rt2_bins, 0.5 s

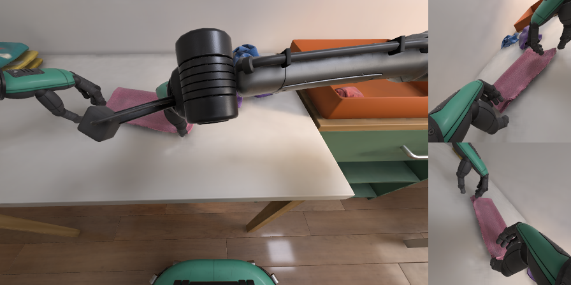R 484 83 837, 16 8 -98, 86 47 18, 32, tips 15 23 125, 21 71 125, 4 71 125, -12 71 122, -27 73 109. L 523 294 837, 16 -11 -98, -84 51 -19, 32, tips 15 -23 125, 21 -70 125, 4 -70 125, -12 -71 122, -28 -72 109. Base. Head 0 32. Camera 243 0 1089, 60 0 -80, 0 -100 0

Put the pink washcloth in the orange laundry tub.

0 121 129 142 123 139 128 170 128 128 128 128 128 128 128 128 128 128 128 128 128 128 128 123 129 142 134 137 128 170 128 128 128 128 128 128 128 128 128 128 128 128 128 128 128 128 128 128 128 128
